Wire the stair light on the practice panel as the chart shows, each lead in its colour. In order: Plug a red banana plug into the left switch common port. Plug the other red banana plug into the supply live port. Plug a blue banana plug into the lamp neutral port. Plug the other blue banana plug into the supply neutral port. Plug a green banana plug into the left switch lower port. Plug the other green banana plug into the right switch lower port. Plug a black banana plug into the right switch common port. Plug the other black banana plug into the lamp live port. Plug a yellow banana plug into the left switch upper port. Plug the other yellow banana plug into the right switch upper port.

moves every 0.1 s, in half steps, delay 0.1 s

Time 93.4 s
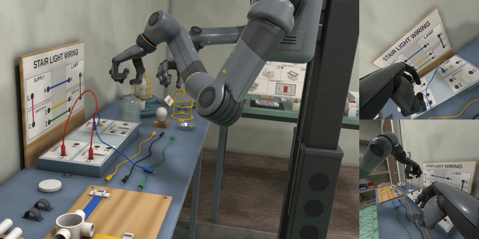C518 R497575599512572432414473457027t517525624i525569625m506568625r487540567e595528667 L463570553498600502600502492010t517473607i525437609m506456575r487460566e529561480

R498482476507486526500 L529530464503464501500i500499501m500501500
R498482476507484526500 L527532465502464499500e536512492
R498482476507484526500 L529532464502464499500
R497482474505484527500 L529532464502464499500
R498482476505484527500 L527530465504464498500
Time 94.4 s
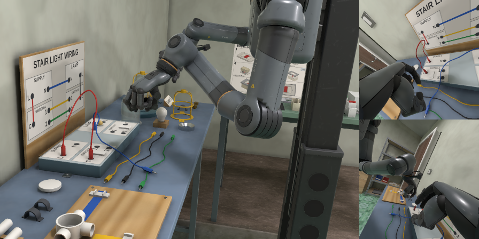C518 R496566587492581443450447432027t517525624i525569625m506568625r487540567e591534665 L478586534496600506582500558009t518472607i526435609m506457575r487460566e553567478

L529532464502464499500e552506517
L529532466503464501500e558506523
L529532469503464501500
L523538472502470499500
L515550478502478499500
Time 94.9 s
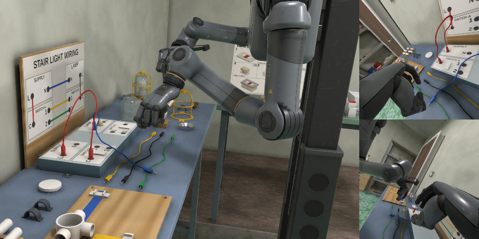C518 R495565586491582443454446430027t517525624i525569625m506568625r487540567e590535665 L486595524493600507557498582009t518472607i526435609m506457575r487460566e566569482

L509562486502486499500
L503570494500494500500
L500572500
L500568500e500498491
L500552500
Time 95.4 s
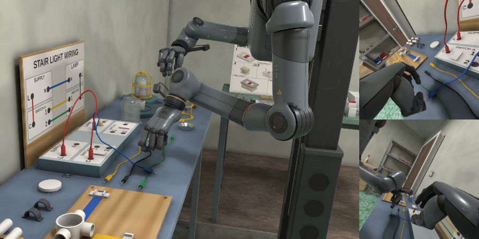C518 R495565586491582443454446430027t517525624i525569625m506568625r487540567e590535665 L488612521493600507547497588009t518472607i526435609m506457575r487460566e572568482

L500532500
L500516500
hold
hold
L500502500500492500500
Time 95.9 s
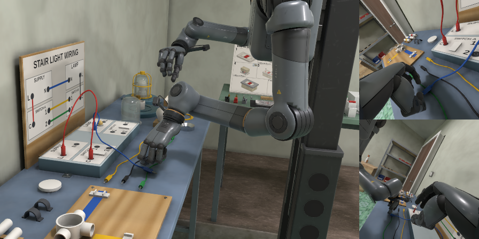C518 R495565586491582443454446430027t517525624i525569625m506568625r487540567e590535665 L488620521493600507548497588009t518472607i526435609m506457575r487460566e571568482

L500504500500484500500
L498506501500476500500
L498508501500468500500
L500510500500464500500
L500510500500466500500
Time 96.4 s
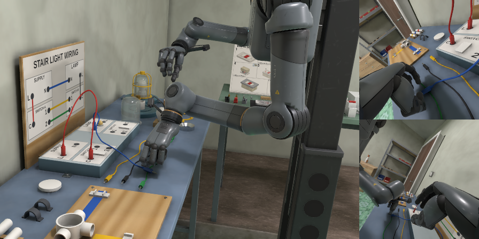C518 R495565586491582443454446430027t517525624i525569625m506568625r487540567e590535665 L488622521492600506531497595009t518472607i526435609m506457575r487460566e571569488

L498510501499466498500
L498510501499468498500
L500514500500476500500
L500516500500484500500e490500510
L500518500500492500500
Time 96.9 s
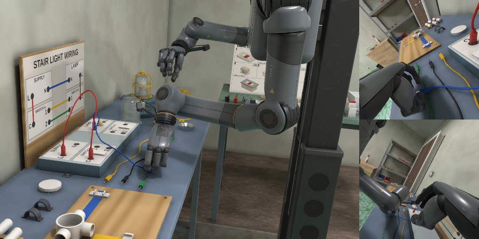C518 R495565586491582443454446430027t517525624i525569625m506568625r487540567e590535665 L488625521491600503502497600009t518472607i526435609m506457575r487460566e568569498

L499520498
L499518498
L500514500
hold
R500500500 L501508502
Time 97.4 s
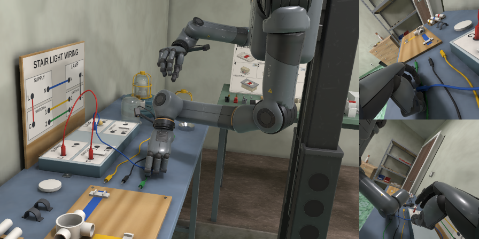C518 R495565586491582443454446430027t517525624i525569625m506568625r487540567e590535665 L488629521491600502498497600009t518472607i526436608m506457575r487460566e566569499

hold
hold
Lt500495500i500504501
hold
Li500499501
hold
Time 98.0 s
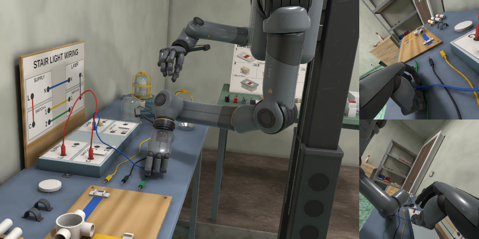C518 R496565586491582443454446430027t517525624i525569625m506568625r487540567e590535665 L488629520490600502498498600004t518468607i525437608m506457575r487460566e566569499

hold
Lt500498500
Lt500498500i500499501
Lt500497500i500499501
hold
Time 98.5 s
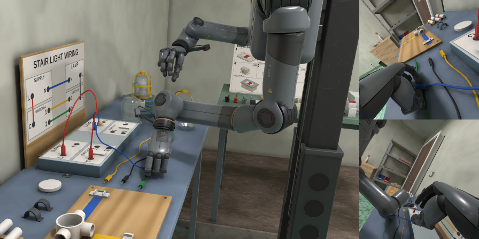C518 R496565586491582443454446430027t517525624i525569625m506568625r487540567e590535665 L488629521490600502498498600003t518465607i526435607m506457575r487460566e566569499

hold
Lt499498500
Li500498502
Lt500498500
Lt500498500
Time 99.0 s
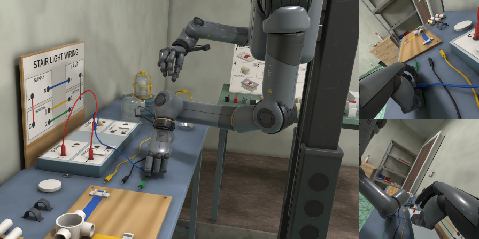C518 R496565586491582443454446430027t517525624i525569625m506568625r487540567e591535665 L488629521490600502498498600000t517463608i526435607m506457575r487460566e566569499

Lt500498500
Lt500498500
Lt500498500
Lt501501499i500500501
Lt501498498i500503500m500500498r500500499
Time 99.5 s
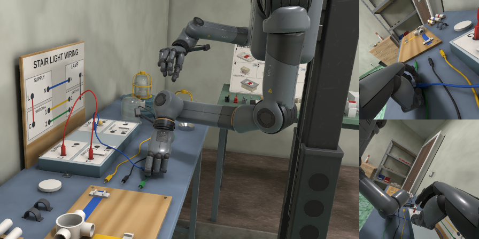C518 R496565586491582443454446430027t517525624i525569625m506568625r487540567e591535665 L488629521490600502499498600000t517461608i526435607m506457575r487460566e566569499

Lt501495497i499506499m500500497r500500497
Lt501494497m500500497
Lm500500497r500500497
L501504502m500500497r500500497
L501500502m500500497r500500497
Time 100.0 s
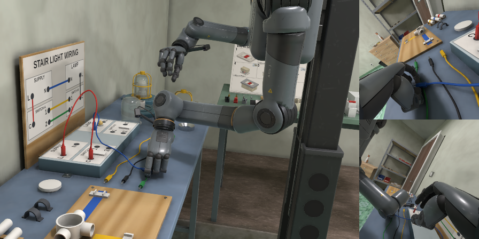C518 R496565586491582443454446430027t517525624i525569625m506568625r487540567e590535665 L488629520490600502498498600000t517459606i526436607m506456571r487460563e566569499

L501494502i500505499m500500497r500500497
L501486502m500500497r500500497
L500474500t501495497i500506498m500500497
L502464499m500500497r500499498
L500456500503502501500
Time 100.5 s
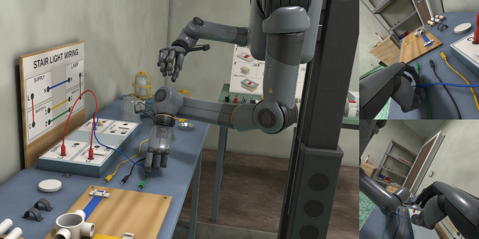C518 R495565586491582443454446430027t517525624i525569625m506568625r487540567e590535665 L488625521491600503499497600000t517459606i525437608m506456566r487460558e567569499

L499454503505506502500m500499498r500499499
L499458503510512502500
L499470503515520503500m500499499r500499499
L498480505518524504500e521498464
L498484505521526505500
